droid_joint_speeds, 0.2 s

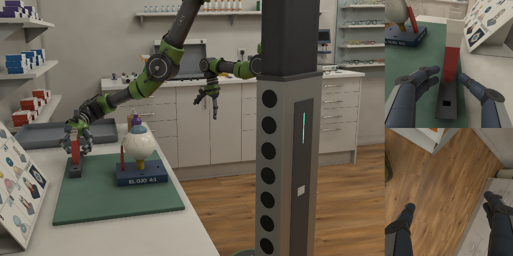R joints 0 7 88 0 -110 0, 538 -222 59, 42 0 -91, 91 0 42, 126, tips 0 -75 146, 12 74 147, -12 74 147. L joints 29 20 47 -74 -71 -143, 355 606 59, -77 44 -47, 50 87 0, 35, tips 0 27 146, 12 -25 147, -12 -26 147. Torso joints 789. Base. Camera -913 1221 448, 71 -66 -23, -68 -73 -2

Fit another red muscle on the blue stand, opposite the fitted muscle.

[0.00, 0.00, 0.00, 0.00, 0.00, 0.00, 0.00, 0.000, 0.000, 0.000, 0.000, 0.000, 0.000, 0.000, 0.000, 0.000, 0.00, 0.00, 0.00, 0.00, 0.00, 0.00, 0.81, 0.000, -0.015, 0.000, 0.000, 0.015, 0.000, 0.000, 0.012, 0.000, 0.000, 0.000, 0.000, 0.00]
